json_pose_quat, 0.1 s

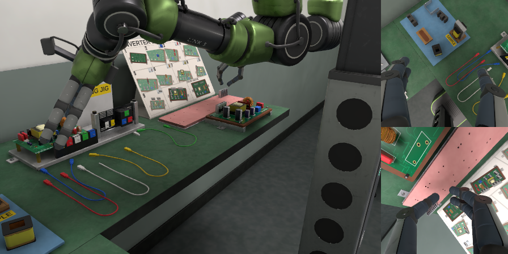R 441 -341 114, 41 6 -91, 62 72 33, 19, tips 0 -19 145, 12 18 147, -12 18 147. L 282 489 214, 30 40 -87, 73 -68 -6, 126, tips 0 75 145, 12 -74 147, -12 -74 147. Base. Camera -211 775 418, 55 -75 -37, -80 -60 1
{"right": {"position": [0.441, -0.341, 0.114], "rotation": [0.186, 0.362, 0.907, 0.106], "gripper": 0.019, "thumb": [0.000, -0.019, 0.145], "index": [0.012, 0.018, 0.147], "middle": [-0.012, 0.018, 0.147]}, "left": {"position": [0.282, 0.489, 0.214], "rotation": [0.129, -0.888, -0.381, -0.224], "gripper": 0.126, "thumb": [0.000, 0.075, 0.145], "index": [0.012, -0.074, 0.147], "middle": [-0.012, -0.074, 0.147]}, "base": [0.000, 0.000, 0.000]}

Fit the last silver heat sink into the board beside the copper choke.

{"right": {"position": [0.483, -0.402, 0.112], "rotation": [0.141, 0.575, 0.801, 0.095], "index": [0.012, 0.017, 0.147]}}
